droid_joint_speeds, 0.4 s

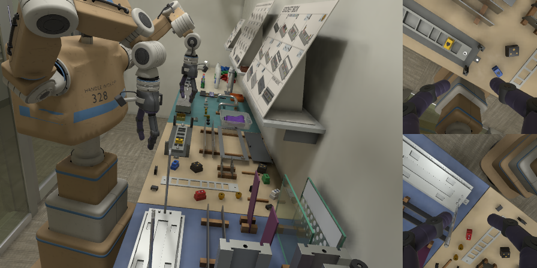R joints 144 30 -120 115 -70 39 35, 346 -239 280, 0 0 -100, -71 71 0, 44, tips 0 -31 146, 0 30 146. L joints 143 30 -118 115 -72 39 -55, 344 233 282, 0 0 -100, 70 -71 0, 50, tips 0 34 146, 0 -33 147. Torso joints 473. Base. Camera 602 -903 627, -14 90 -40, 97 20 12

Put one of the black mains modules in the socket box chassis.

[0.00, -0.02, 0.02, 0.00, 0.00, 0.01, 0.03, 0.65, 0.000, 0.000, 0.000, 0.000, 0.000, 0.000, 0.01, 0.03, -0.01, 0.02, 0.00, -0.01, -0.01, 0.60, 0.000, 0.000, 0.000, 0.000, 0.000, 0.000, 0.000, 0.043, -0.077, -0.179]
